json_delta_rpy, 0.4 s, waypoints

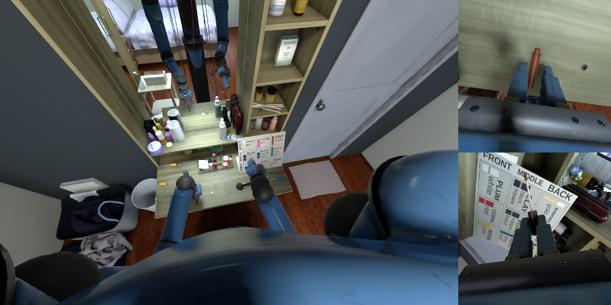R 438 -193 211, 84 -11 -54, 50 56 66, 13. L 384 126 42, 8 0 -100, 1 -100 0, 24. Base. Camera 98 -13 893, 52 -10 -85, -19 -98 0

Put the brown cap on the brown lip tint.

{"right": {"position": {"x": -0.3, "y": -0.8, "z": -0.5}, "rotation": {"roll": 0.1, "pitch": 0.2, "yaw": -0.1}, "grip": 0.00}, "left": {"position": {"x": 0.0, "y": -0.2, "z": -28.8}, "rotation": {"roll": 0.4, "pitch": -0.5, "yaw": 0.0}}, "base": {"forward": -0.2, "left": -0.2, "turn_left": 0.0}}
